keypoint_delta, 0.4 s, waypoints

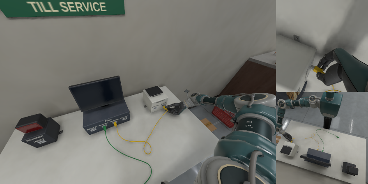R 226 597 456, -99 11 -1, 11 99 3, 9, tips 14 33 124, 23 58 125, 6 56 125, -10 43 55, -22 42 51. Base. Camera 648, 0 68 74, 100 0 0

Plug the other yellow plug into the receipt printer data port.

R501500498501508500499490500t503516494i499493498m500493496r500499500l501500501 B500501500
